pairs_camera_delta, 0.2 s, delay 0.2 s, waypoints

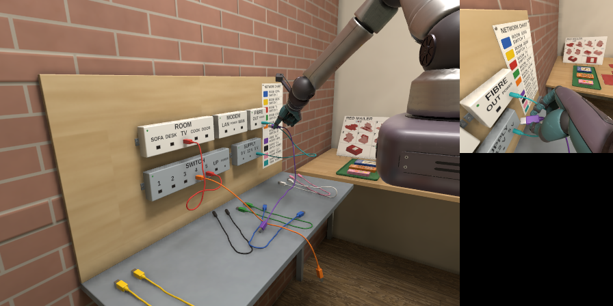R 189 -115 1082, -53 65 55, 56 -21 80, 1, tips 11 36 124, 20 58 126, 6 45 62, -10 44 55, -22 42 51. Base. Camera 1278, -4 -97 -24

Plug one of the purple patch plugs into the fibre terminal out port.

position x=-40 y=-5 z=+30 rotation rx=+0.3 ry=-0.2 rz=+0.3 grip=-1 thumb thumb_x=+6 thumb_y=+17 thumb_z=-5 index index_x=-1 index_y=-17 index_z=-6 middle middle_x=+0 middle_y=+0 middle_z=+0 ring ring_x=+0 ring_y=-1 ring_z=+0 little little_x=+0 little_y=+0 little_z=+0 | base forward=+0 left=-1 turn_left=+0.0
